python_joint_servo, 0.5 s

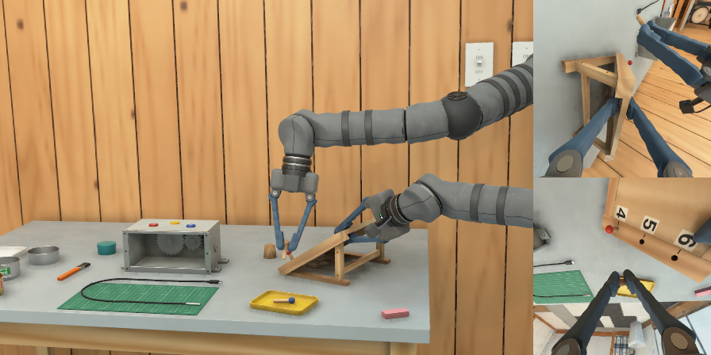R joints 72 -12 75 49 94 97 57, 730 -334 93, 22 13 -97, -82 57 -11, 6. L joints 46 -13 -59 55 68 -37 74, 592 -331 100, 32 -84 -45, 24 -39 89, 2. Camera 1393 1116 535, -39 -90 -18, -92 40 -3
right.servo_j([1.262, -0.206, 1.314, 0.861, 1.647, 1.696, 0.997])
right.gripper.move(0.006)
left.servo_j([0.798, -0.218, -1.022, 0.959, 1.194, -0.638, 1.293])
left.gripper.move(0.002)

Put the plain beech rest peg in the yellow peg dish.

right.servo_j([1.203, -0.192, 1.370, 0.640, 1.941, 1.232, 1.376])
right.gripper.move(0.000)
left.servo_j([0.796, -0.223, -1.027, 0.939, 1.200, -0.639, 1.280])
left.gripper.move(0.000)
